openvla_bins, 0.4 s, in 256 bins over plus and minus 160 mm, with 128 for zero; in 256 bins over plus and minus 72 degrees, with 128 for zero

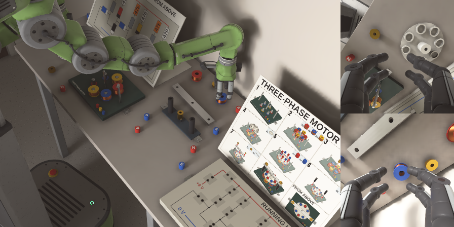R 190 -81 1612, -2 66 75, -2 -75 66, 36, tips 18 -26 147, 18 26 147, -18 25 147, -18 -26 147. L -408 -280 1718, 0 66 76, 19 -74 64, 32, tips 19 24 146, 18 -24 146, -18 -25 146, -18 25 147. Base. Camera 2005, 0 -66 -75

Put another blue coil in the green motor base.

130 131 133 128 128 128 72 128 128 128 128 128 128 128 128 128 128 128 128 128 128 128 128 128 128 66 128 128 128 128 128 128 128 128 128 128 128 128 128 128 128
